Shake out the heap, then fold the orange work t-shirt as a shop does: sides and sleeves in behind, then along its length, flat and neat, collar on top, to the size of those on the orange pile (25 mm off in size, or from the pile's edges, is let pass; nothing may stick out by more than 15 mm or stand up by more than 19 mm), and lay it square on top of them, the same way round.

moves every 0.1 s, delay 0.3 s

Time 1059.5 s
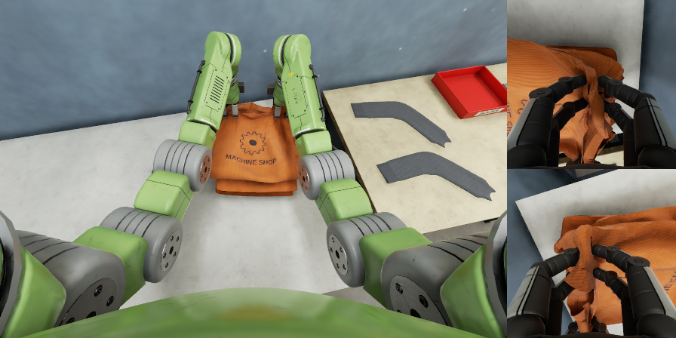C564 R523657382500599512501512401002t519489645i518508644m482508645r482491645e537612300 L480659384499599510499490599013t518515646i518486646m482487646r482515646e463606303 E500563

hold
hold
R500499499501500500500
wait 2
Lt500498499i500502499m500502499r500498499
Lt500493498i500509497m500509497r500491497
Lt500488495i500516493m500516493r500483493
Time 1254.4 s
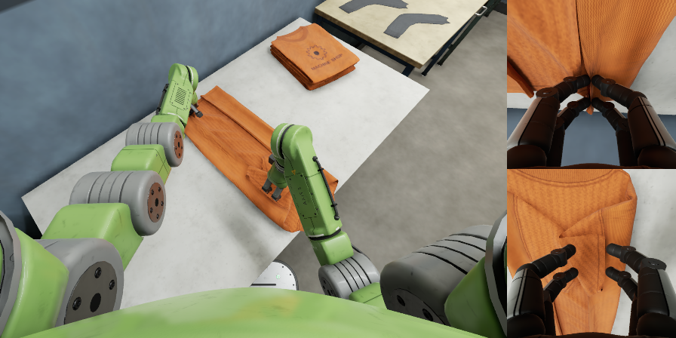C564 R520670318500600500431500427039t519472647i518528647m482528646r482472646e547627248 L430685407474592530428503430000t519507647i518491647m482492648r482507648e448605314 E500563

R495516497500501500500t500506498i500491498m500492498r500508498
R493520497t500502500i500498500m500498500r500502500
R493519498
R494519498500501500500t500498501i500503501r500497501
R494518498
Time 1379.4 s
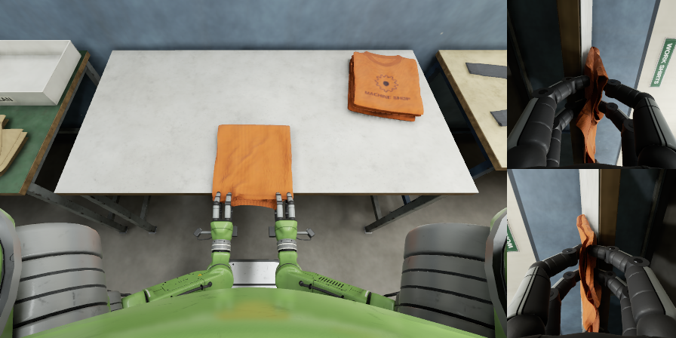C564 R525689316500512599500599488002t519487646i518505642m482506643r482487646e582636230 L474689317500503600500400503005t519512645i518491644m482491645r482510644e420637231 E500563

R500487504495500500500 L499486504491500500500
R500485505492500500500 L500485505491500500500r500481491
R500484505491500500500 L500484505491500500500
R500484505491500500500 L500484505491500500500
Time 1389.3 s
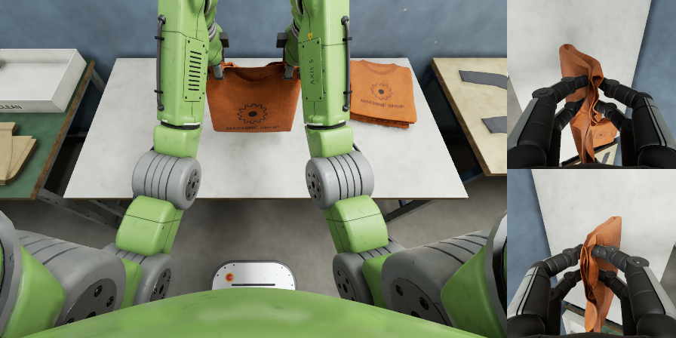C564 R525605374500591541500541409003t519488646i518506644m482507644r482488646e538597290 L474605374500591541500459591005t519510645i518490646m482490646r482508644e461597290 E500563

R500499469502500500500 L500499468502500500500
R500500470502500500500 L500500470502500500500
R500501471502500500500 L500501472502500501500
R500501472502500500500 L500502472502500501500
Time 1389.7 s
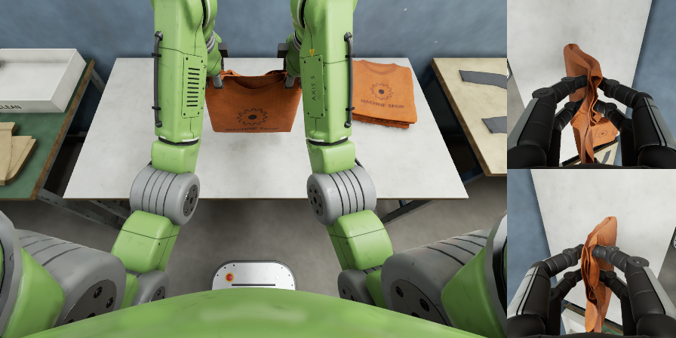C564 R525605365500590543500543410003t519488646i518506644m482507644r482488646e539600283 L474605365500590543500457590005t519510645i518490646m482490646r482508644e460600282 E500563

R500501472502500500500 L501501471
R500501471 L500501471501500500500
R500501470501500500500 L500501470502500500500
R500501470502500499500 L500501470502500500500
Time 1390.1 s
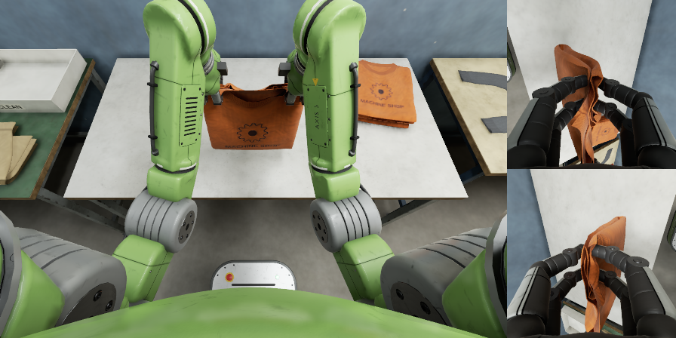C564 R525605354500589546500546411003t519488646i518506644m482507644r482488646e540605273 L474605354500588547500453588005t519510645i518490646m482490646r482508644e459604272 E500563

R500500470502500499500 L500501470502500500500
R501501471502501500500 L500501471
R501501471502501500500 L500501472501500500500
R500501471502500500500 L501501472502500500500r500481491
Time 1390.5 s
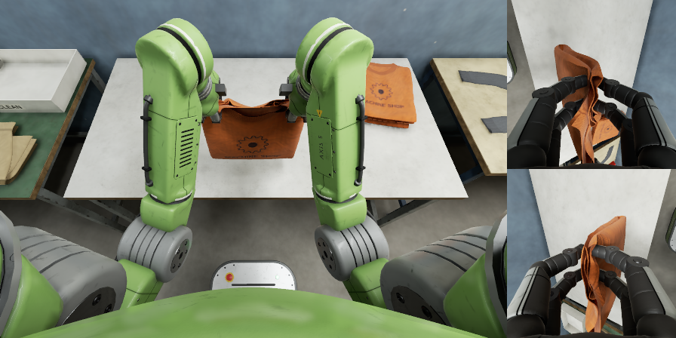C564 R525606342500587549500549413003t519488646i518506644m482507644r482487646e542608262 L474606342500587550500450587005t519510645i518490646m482490646r482508644e457607262 E500563

R500501471502500500500 L501502471502500500500
R500501471 L500501470502500500500
R500501474501500500500 L500501474
R499500485 L500501484m500522489
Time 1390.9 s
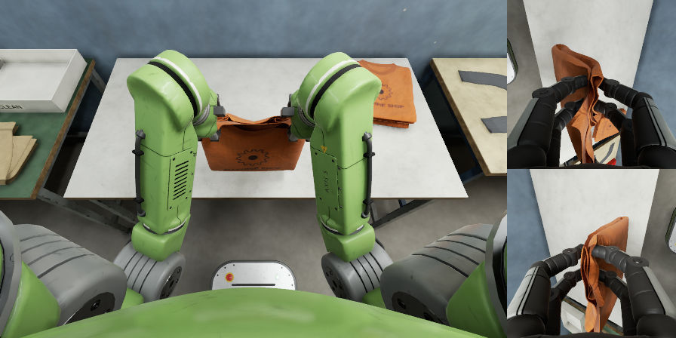C564 R525606331500585553500553415002t519487646i518506644m482507644r482487646e545611252 L474606331500585552500448585005t519510645i518490646m482490646r482508644e454610251 E500563

R500500495 L500500495500500501500
hold
hold
hold
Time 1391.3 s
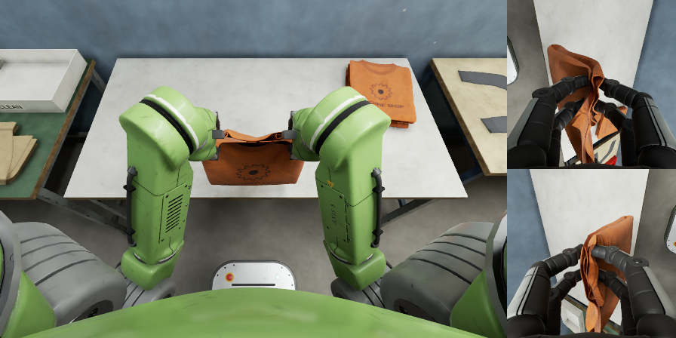C563 R525607322500584555499555416002t519487646i518506644m482507644r482487646e549613244 L474607321500584554500446584005t519510645i518490646m482490646r482508644e450612244 E500563

hold
hold
B501499500
B504495499
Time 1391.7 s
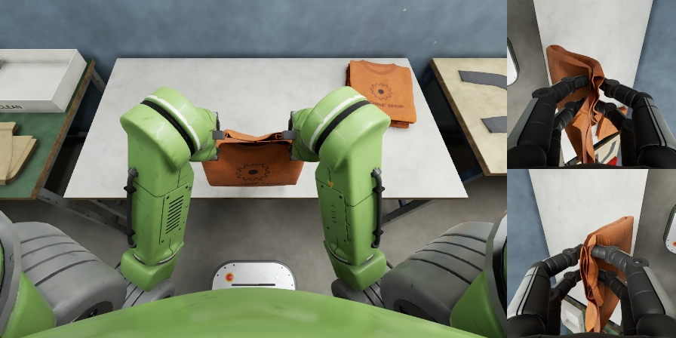C564 R525607321500584554500554416002t519487646i518506644m482507644r482487646e549613243 L474607321499584554501446584005t519510645i518490646m482490646r482508644e450612243 E500563

B510489497
B515483496
B520478495
B525472493
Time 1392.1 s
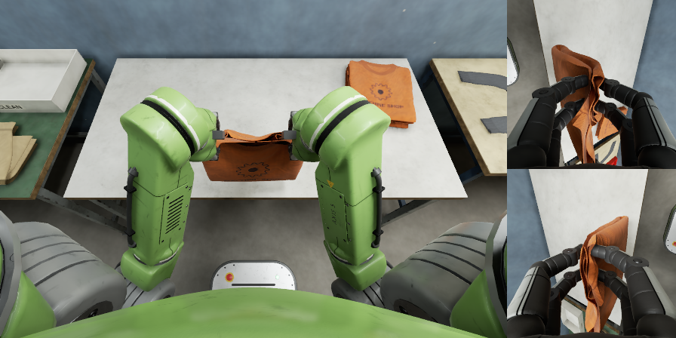C563 R525607322500584554500554416002t519487646i518506644m482507644r482487646e549613244 L474607322500584555500445584005t519510645i518490646m482490646r482508644e451612244 E500563

R503501502500500500500 B530467492
L502500501 B534462491
B537459490
B540455489
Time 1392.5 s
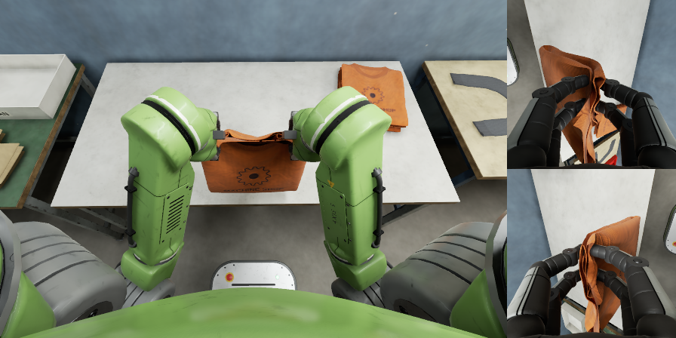C563 R525607322500584554500554416002t519487646i518506644m482507644r482487646e550613244 L475607322500584555500445584005t519510645i518490646m482490646r482508644e451612244 E500563

B542452489
B545449488
B547446487
B549445486
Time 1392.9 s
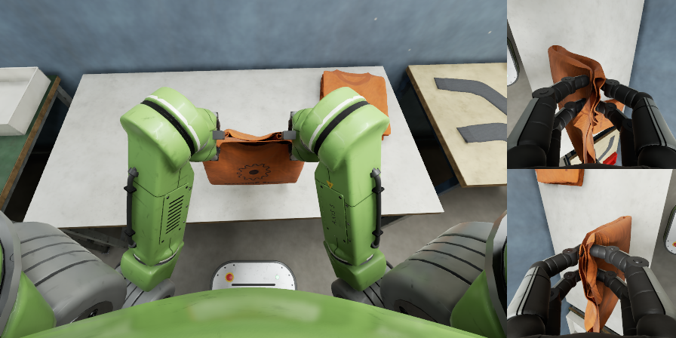C564 R525607321500584554500554416002t519487646i518506644m482507644r482487646e549613244 L474607321500584554500446584005t519510645i518490646m482490646r482508644e450612244 E500563

B550444487
B550444487
B549444487
B548445487
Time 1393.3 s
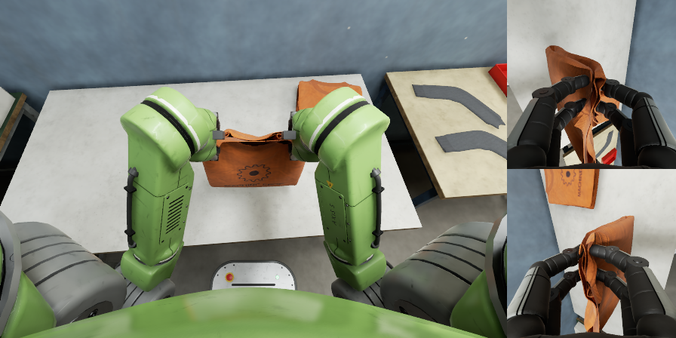C564 R525607321500584554500554416002t518487646i518506644m482507644r482487646e549613244 L474607321500584554500446584005t519510645i518490646m482490646r482508644e450612244 E500563

B547447487
B545449487
B543452488
B540455489
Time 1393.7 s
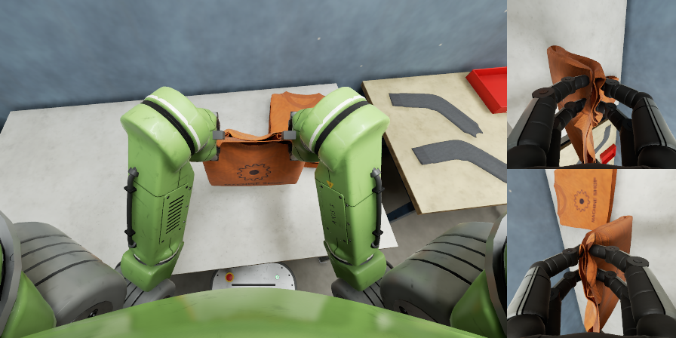C564 R525607321500584554500554416002t518487646i518506644m482507644r482487646e549613243 L474607321499584554501446584005t519510645i518490646m482490646r482508644e450612243 E500563

B537459490
B532463491
B529468493
B524473494
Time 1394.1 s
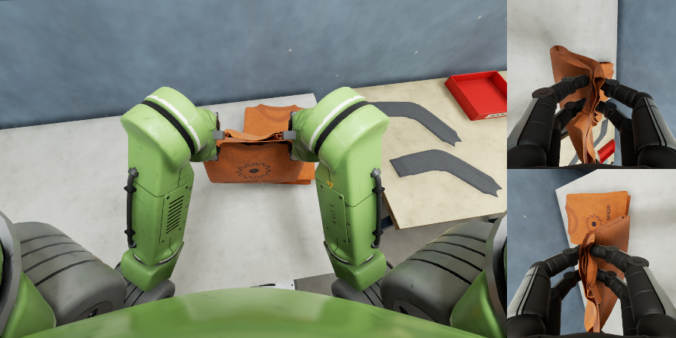C564 R525607321500584554500554416002t518487646i518506644m482507644r482487646e548613243 L474607321499584554501446584005t519510645i518490646m482490646r482508644e449612243 E500563

B519479495
B514484496
B509490497
B504495499
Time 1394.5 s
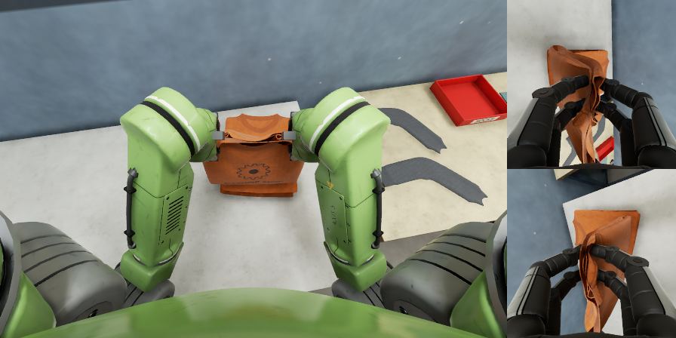C564 R525607321500584554500554416002t518487646i518506644m482507644r482487646e548613243 L474607321499584554501446584005t519510645i518490646m482490646r482508644e449612242 E500563

hold
hold
hold
hold
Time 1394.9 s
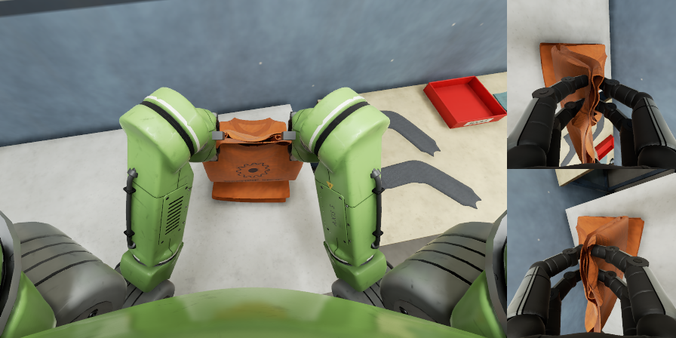C564 R524607321500584554500554416002t518487646i518506644m482507644r482487646e548612242 L474607321499584554501446584005t519510645i518490646m482490646r482508644e449612242 E500563

hold
hold
hold
hold
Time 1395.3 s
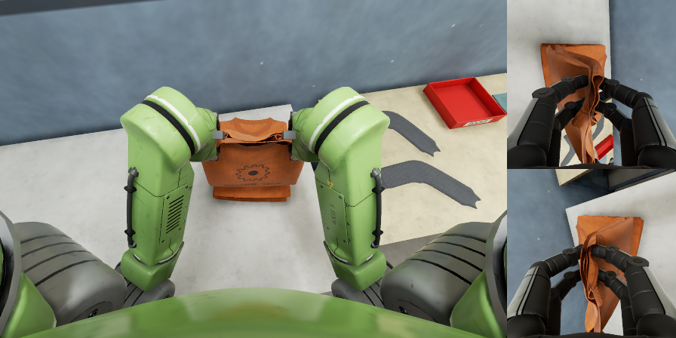C563 R525607321500584554500554416002t518487646i518506644m482506644r482487646e549613244 L474607321500584554500446584005t519510645i518490646m482490646r482508644e450612244 E500563

hold
hold
hold
hold
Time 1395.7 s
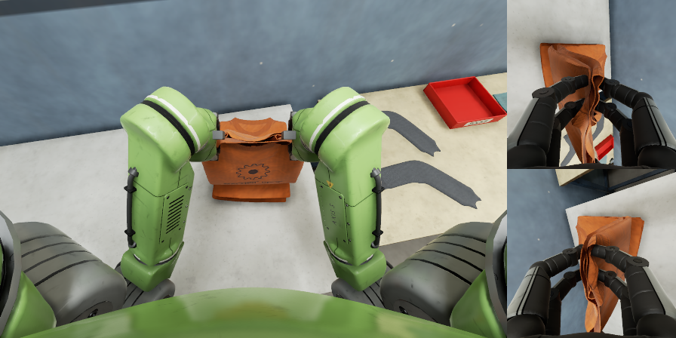C564 R525607321500584554500554416002t518487646i518506644m482506644r482487646e549613243 L474607321499584554500446584005t519510645i518490646m482490646r482508644e450612243 E500563

hold
hold
hold
hold
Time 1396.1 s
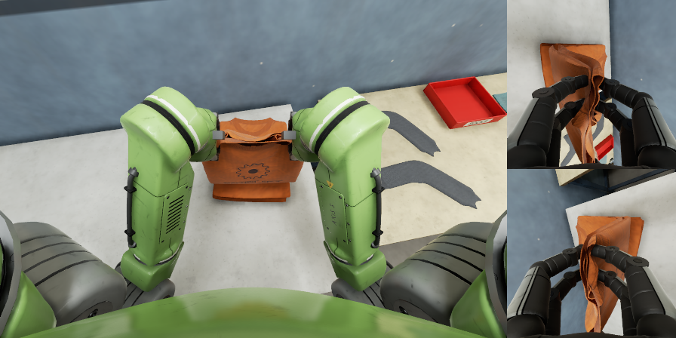C564 R525607321500584554500554416002t518487646i518506644m482506644r482487646e549613244 L474607321500584554500446584005t519510645i518490646m482490646r482508644e450612243 E500563

R499501492502500500500 L499501492502500500500
R499503484504500500500 L498504485503500500500
R498505480504500500500 L498505480504500500500
R498504480504500500500 L498505480504500500500
